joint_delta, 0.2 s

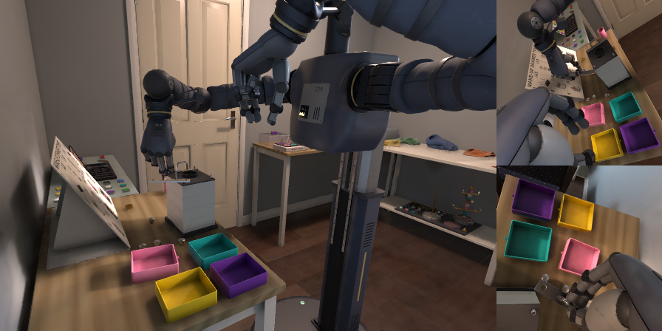R joints 79 21 -75 83 81 -89 -12, 537 -57 227, -15 -41 -90, 27 86 -44, 1, tips 15 38 124, 24 54 125, 6 54 125, -10 42 56, -22 42 51. L joints 95 74 -70 115 118 -78 -24, 420 249 397, 0 0 -100, -34 94 0, 26, tips 15 -26 124, 24 -67 125, 6 -67 125, -10 -40 66, -21 -39 60. Torso joints 756. Base. Camera 649 680 437, -41 -87 -26, -91 42 3

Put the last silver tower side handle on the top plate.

R502521508555521483440499t502517494i498492497m500492496r500500500l500500500 L500500500501500500501500t500500500i500500500m500499500r500500500l500500500 B500500500
